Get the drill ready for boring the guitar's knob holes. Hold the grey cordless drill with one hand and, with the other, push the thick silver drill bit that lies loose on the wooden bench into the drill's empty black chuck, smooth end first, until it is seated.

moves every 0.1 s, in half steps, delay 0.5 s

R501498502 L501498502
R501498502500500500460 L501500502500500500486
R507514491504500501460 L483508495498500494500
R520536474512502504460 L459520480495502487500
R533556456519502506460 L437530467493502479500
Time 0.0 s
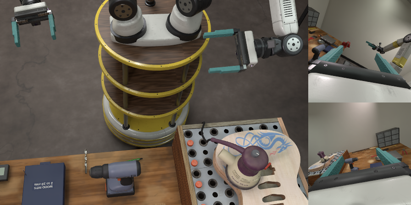C557 R412707435528507404404508472110e448635514 L555692420401507487486465593110e598643501

R543568447525502506472 L425538456491502474500
R544572444528504507500 L423540449489502470500
R546574444529504509500 L425542444491502469500
R544574444529502509500 L428540441491500469500
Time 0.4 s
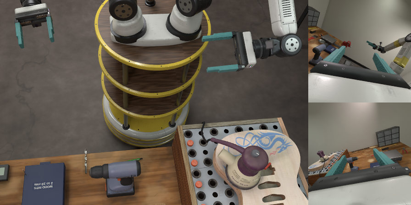C557 R414710432528511405404508473071e448635514 L551694418401511488485467593096e597643500

R544574444528502507500 L431538435489500470500
R545574446526504508500 L435536430489502470500
R545576446527504510500 L440536426489502470500
R543576447529504509500 L443534423489500470500
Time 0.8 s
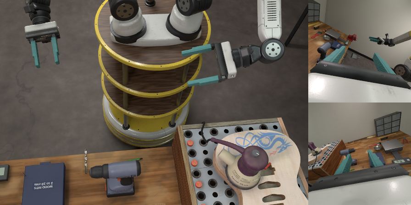C557 R424726419525531408403508476043e450634511 L534703406406531489481477596096e593643493

R539576448528504507500 L446534419489500470500
R537578449528504507500 L450534418489500470500
R536582451528504507500e464534434 L452536417489500470500
R535582454526504508500e473538423 L452542419489500470500
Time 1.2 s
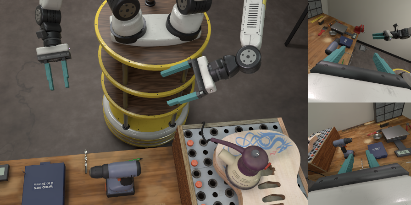C557 R434743406521550416402507480043e447636505 L519712390414550488480489597096e586647481

R532584459527502510500 L456550422489500470500
R531588462529502509500 L458560430490500472500
R525590464528504507500 L463570437490502472500
R519592470526504508500 L469582449489502470500
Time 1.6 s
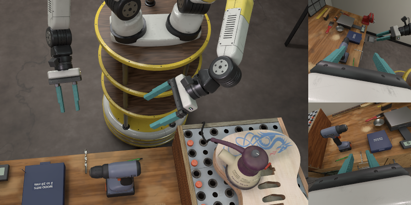C557 R442761394516568428402506483043e440642492 L508720372428567485480501598096e574653467

R511594477525504510500 L475590464489500470500
R505584483520502508500 L482582479491500475500
R502566489512502504500 L490568489495500485500
R500540494507502502500 L496544495497500492500
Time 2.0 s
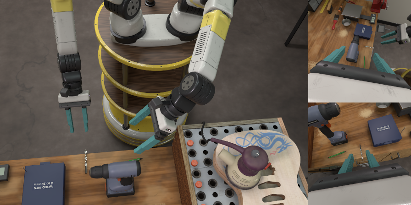C557 R448782385511582444401503486043e440651471 L498733356443580481483512598096e559665454

R501514497
L503502503
L503498503
hold
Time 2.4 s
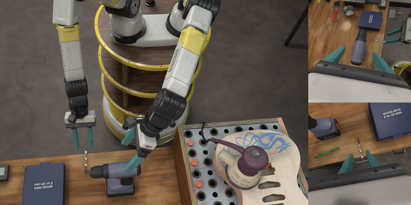C557 R450801381506590457401501488043e446662454 L493751350458587476487520597096e547672449

hold
R503498503
R503496503 L504496505
hold
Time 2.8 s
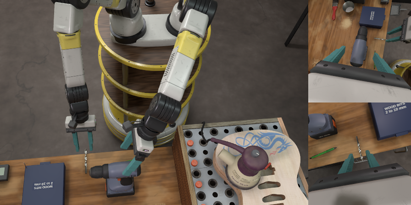C557 R450803380505591458401501488043e446664452 L493753350459588476487520597096e547673448

hold
hold
hold
hold
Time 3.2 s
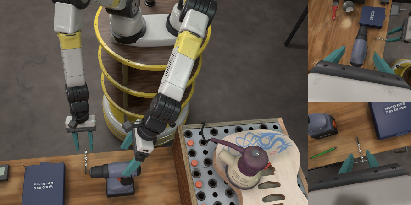C557 R450803380505591458401501488043e446664452 L493753350459588476487520597096e547673448

hold
hold
hold
hold
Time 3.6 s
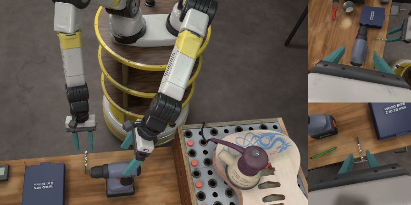C557 R450802380505591458401501488043e446664453 L493753350459588476487520597096e547673449

hold
hold
R502512495499498503500 L493516498
R502528487499498503494 L483534493497498499493
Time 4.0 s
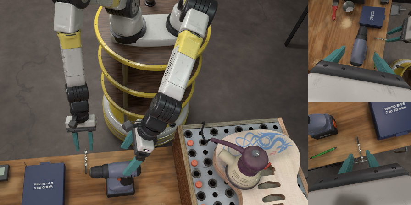C557 R450802380505591458401501488043e446664453 L493753350459588476487520597096e547673449

R503536480500498500500 L478546491
R502536480500498500490 L476548492500500500487
R501532485 L478546491500500500500
R504524488498498501490 L482540491498500501492
R504516492498500501500 L487530492
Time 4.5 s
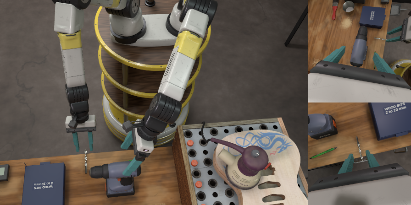C557 R450805379505591458401500487043e447666450 L492756349459588476487520597096e545675447

R503514497 L490524495
R501506497 L496512499500500500500
L499502503
hold
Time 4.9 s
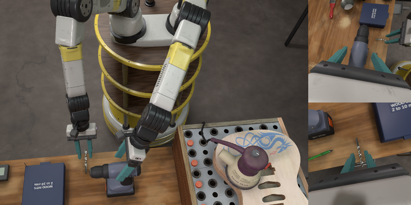C557 R450813375506591458401500486027e447673444 L486767346460588476487521597076e541683444

R501500502500500500473 L501498504500500500460
L503498503500500500460
L503498501500500500460
hold
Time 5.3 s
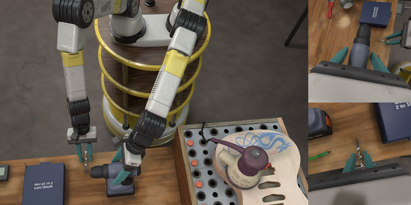C557 R450815374506591458401500486027e448674443 L484771345459588475487521597076e540686442

L501498504500500500460
L501498504500500500490
L501498504500500500490
L501498504500500500490
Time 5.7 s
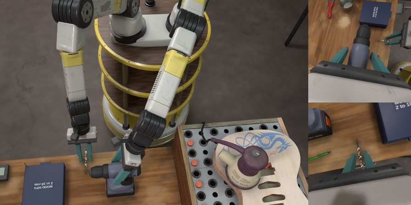C557 R451815374506591458401500486013e447675443 L484771345459588475487521597075e540686442

hold
hold
hold
hold
hold
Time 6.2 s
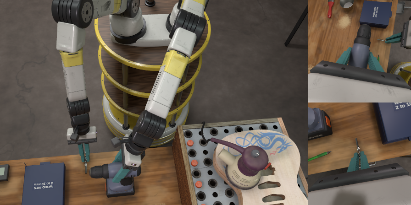C557 R450815374506591458401500486009e448674443 L484771345460588475487521597054e540686442

hold
R503478501499494503500
R503456501497488503500
R504446501496478501500
R504448501495470504500
R501448497493466505500
R501450496493464505500e409514553 L501498504
R497450491492464503500e407526554
R498450488494464502500
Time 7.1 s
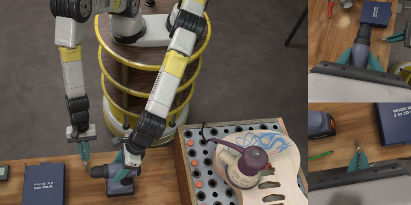C557 R451808374508590457403498477009e442670448 L484771345460588475487521597054e540686442

R495450485493464505500
R491454482493466505500
R492456477492466503500
R489458476492466503500
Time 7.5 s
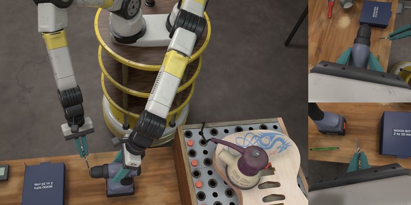C557 R450797372516588456412493452009e425671460 L484771345460588475487521597054e540686442

R486462473493464505500
R487464470493464505500
R485468469493466505500
R483470470493466505500
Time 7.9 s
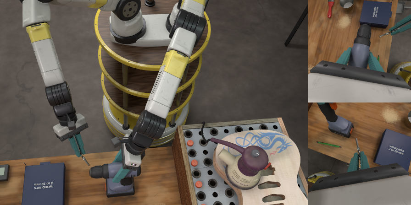C557 R448787368525587458428487432009e411680468 L484771345460588475487521597054e540686442

R484472467493466505500
R485472465493466505500
R485472465494464506500
R486472467494464506500
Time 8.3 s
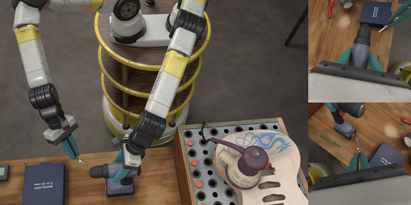C557 R445779361533586461449481416009e404691469 L484771345460588475487521597054e540686442

R490472465493466505500
R494474464493466505500
R504476463494466506500
R515478465494468506500
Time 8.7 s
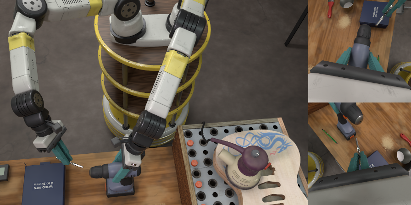C557 R441773353540586467475476406009e404701463 L484771345460588475487521597054e540686442

R527486475495478504500
R531494485496488501500
R521496493498494501500
hold
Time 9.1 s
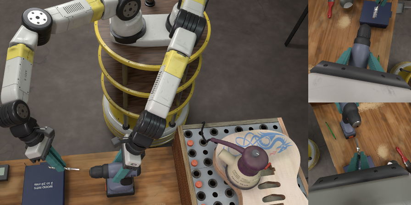C557 R439768345545586474501471404009e412708451 L484771345460588475487521597054e540686442

hold
hold
R503498503
hold
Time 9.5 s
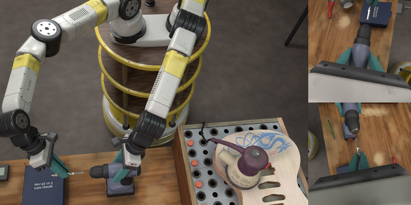C557 R444767340546586478513469406009e420710444 L484771345460588475487521597054e540686442

R504498505
hold
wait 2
R505498502
R510496503
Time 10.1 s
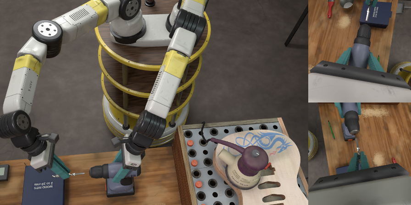C557 R444767340546586478513469406009e419710444 L484771345460588475487521597054e540686442

R512496504
R512496504
R513496506
R513496506
R510498505
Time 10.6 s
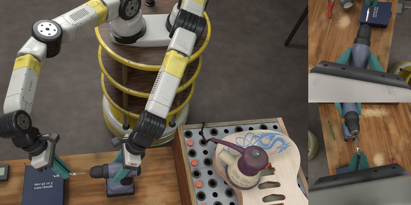C557 R445767340546586478513469406009e419710444 L484771345460588475487521597054e540686442

R512498504
R512498504
R512496504
R510496505
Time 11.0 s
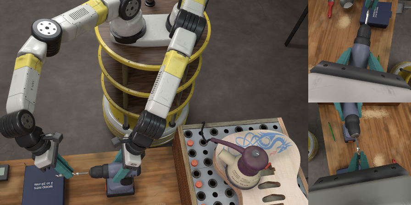C557 R448766341546586478513469406009e419709445 L484771345460588475487521597054e540686442

R512498504
R512498504
R512496504
R512496504
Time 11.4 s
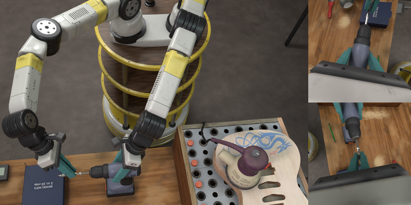C557 R450766341546586478513469406009e419708445 L484771345460588475487521597054e540686442

R512498504
R512498504
R510498505
R512496504 L499498504
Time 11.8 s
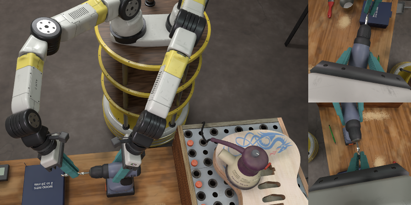C557 R452766341546586478513469406009e419708445 L484771345460588475487521597054e540686442

R513496506 L497498503
R513496506 L492498503
R517498505 L491498503
R521498505 L486498503
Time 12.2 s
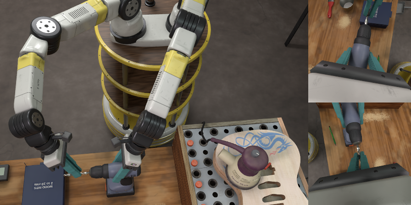C557 R454766341546586478513469406009e418707445 L484771345460588475487521597054e540686442

R525498506 L484498502
R501498504500500500500 L501498504
R501498502501498497500
hold
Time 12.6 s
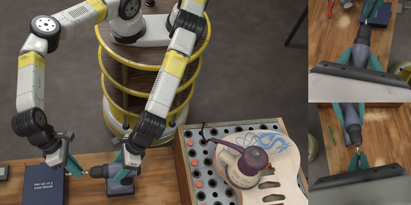C557 R455766342545586477512469406009e418706446 L484771345460588475487521597054e540686442

hold
hold
hold
R496496501499498498500
